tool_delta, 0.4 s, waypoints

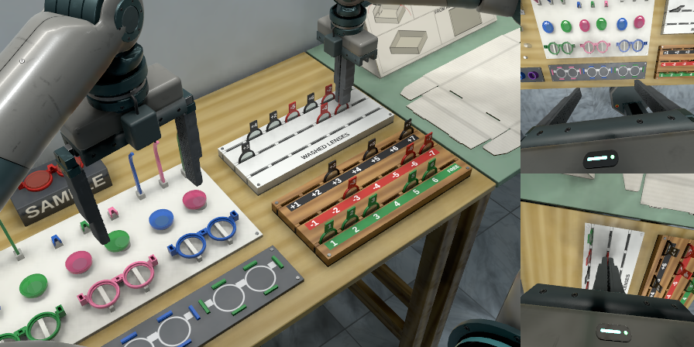R 141 734 970, 0 100 0, 57 0 -82, 2. L -164 508 473, 0 100 0, 75 0 66, 128. Base. Camera 771, -3 70 71, 100 5 0

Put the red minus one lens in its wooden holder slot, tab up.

R489509439500500500498 L500500500500500500500 B500500500
